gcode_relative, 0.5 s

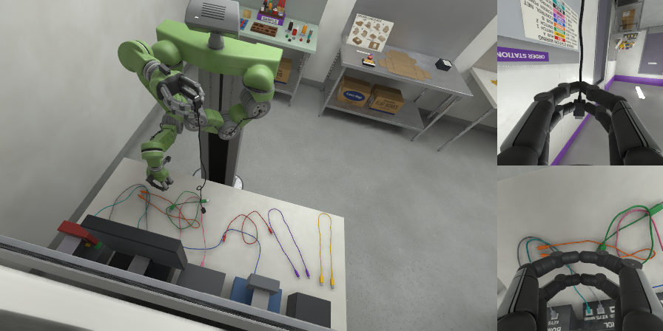R 424 -137 129, 6 -1 -100, 17 98 0, 0, tips 19 -7 130, 18 6 130, -18 7 129, -18 -6 130. L 453 76 704, 47 88 -10, -88 47 0, 0, tips 19 4 146, 18 -5 146, -18 -15 145, -18 14 146. Base. Camera 892 268 1124, -59 -2 -81, -23 96 14

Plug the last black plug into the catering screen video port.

T1 G91 G1 X0.1 Y-0.4 Z-0.1
T2 G91 G1 X0.0 Y-21.6 Z0.3
M100 (base) 0.7 22.0 0.0
